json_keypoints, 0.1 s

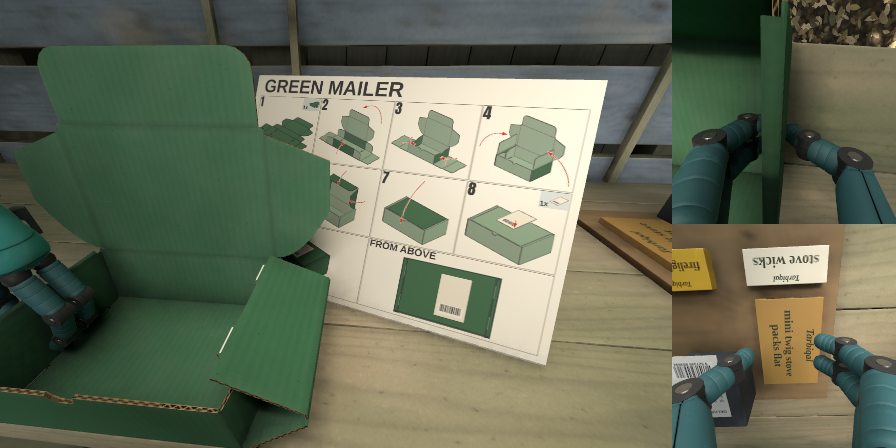R 315 -674 914, 0 -1 -100, 41 91 -1, 57, tips 0 -37 145, 12 37 147, -12 37 147. L 488 192 805, -3 -7 -100, 42 90 -8, 3, tips 0 8 142, 12 -13 145, -12 -13 145. Base. Head -20 30. Camera 193 -31 1059, 81 -30 -50, -34 -94 0
{"right": {"points": [315.4, -673.5, 1034.0, 299.5, -709.2, 914.2, 331.1, -639.3, 913.8], "thumb": [0.0, -37.3, 145.5], "index": [11.5, 36.6, 147.2], "middle": [-11.5, 36.6, 146.7]}, "left": {"points": [491.8, 200.5, 924.8, 493.0, 202.8, 804.3, 483.2, 181.6, 806.1], "thumb": [0.0, 7.8, 142.4], "index": [11.5, -12.8, 145.1], "middle": [-11.5, -12.7, 145.0]}, "base": [0.0, 0.0, 0.000], "head": [-0.349, 0.526]}

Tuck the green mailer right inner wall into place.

{"right": {"points": [311.7, -660.3, 1036.0, 298.1, -693.5, 915.3, 327.2, -622.7, 916.8], "thumb": [0.0, -37.3, 145.4], "index": [11.5, 36.8, 147.2], "middle": [-11.5, 36.2, 146.7]}, "left": {"points": [491.7, 200.3, 924.6, 492.4, 201.4, 804.2, 483.9, 183.1, 805.7], "thumb": [0.0, -11.7, 129.8], "index": [11.5, -0.7, 140.4], "middle": [-11.5, 0.8, 139.8]}, "base": [0.1, 0.1, 0.000]}
